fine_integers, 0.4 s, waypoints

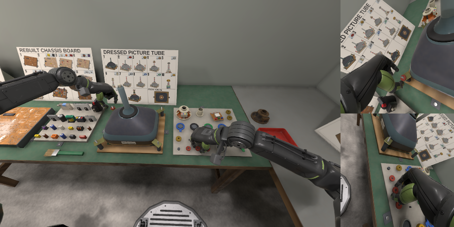R 373 -108 15, 1 0 -100, 64 76 0, 10, tips 15 27 125, 16 62 126, 6 43 74, -10 40 66, -22 39 60. L 566 317 88, 2 -1 -100, -77 64 -2, 19, tips 15 -23 124, 15 -71 126, 7 -44 74, -10 -40 66, -22 -40 59. Base. Head 2 47. Camera 101 3 524, 68 2 -73, 3 -100 0
37290,-10775,1546,10743,29406,20,1018,1497,2730,12499,1554,6182,12602,627,4313,7432,-1004,4027,6627,-2168,3895,5989,56600,31700,8765,-13242,28347,-232,1890,1461,-2340,12429,1485,-7097,12583,663,-4363,7383,-968,-4032,6571,-2156,-3953,5923,0,0,0,306,8211

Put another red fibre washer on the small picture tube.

37302,-10873,1529,10752,29409,12,0,1601,4024,12159,1736,5012,12256,626,4316,7185,-1003,4027,6377,-2068,3895,5789,56598,31689,8757,-13242,28375,-37,1819,1475,-2338,12431,1420,-7113,12569,654,-4328,7336,-969,-4035,6557,-2146,-3879,5837,-15,15,2,301,8210
